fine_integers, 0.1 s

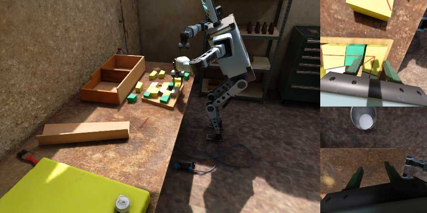R 450 -262 131, 0 0 -100, -98 -21 0, 61. L 411 304 65, -1 0 -100, -100 4 1, 60. Base. Camera 103 2030 1007, 22 -80 -56, -97 -25 -3
45020,-26201,13133,-24442,19707,-29,6141,41128,30423,6535,21785,-22600,-72,6013,0,0,0

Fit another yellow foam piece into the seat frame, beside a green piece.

45064,-26204,13152,-24443,19708,-26,6141,41134,30426,6413,21786,-22580,-101,6014,16,-13,0
